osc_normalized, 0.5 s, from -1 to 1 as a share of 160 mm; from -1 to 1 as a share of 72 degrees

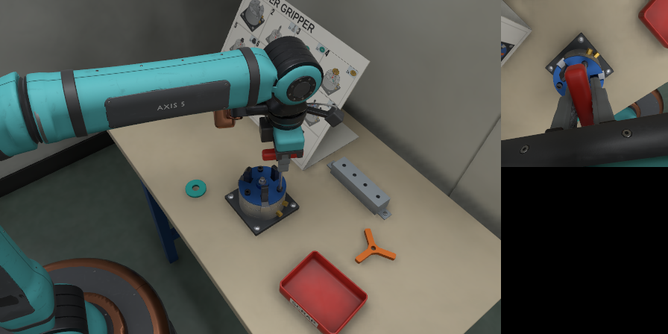R 615 -57 179, 1 0 -100, -32 -95 0, 17. Camera 324 -507 840, 27 55 -79, 90 -44 0

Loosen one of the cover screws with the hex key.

[0.000, 0.001, 0.018, 0.005, 0.000, -0.748, 0.99]
